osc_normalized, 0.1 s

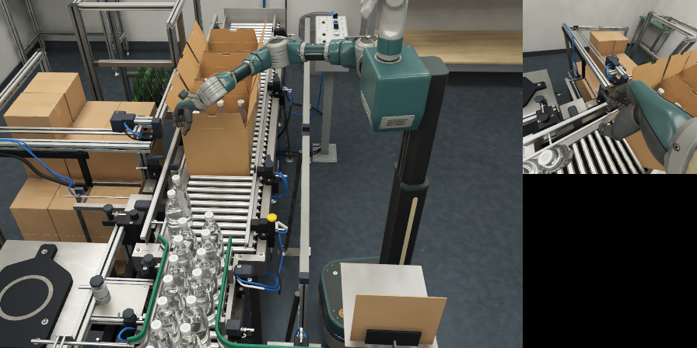R 734 -141 349, 33 20 -92, 53 -85 1, 43, tips 15 18 125, 21 76 125, 4 76 125, -13 77 122, -28 79 109. Base. Camera 522 1422 1436, -3 -76 -65, -100 7 -3

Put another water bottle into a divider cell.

[0.017, 0.136, -0.064, -0.011, 0.013, 0.055, 0.09, 0.000, 0.000, 0.000, 0.000, 0.000, 0.000, 0.000, 0.000, 0.000, 0.000, 0.000, 0.000, 0.000, 0.000, 0.000, 0.000, 0.000, 0.000]
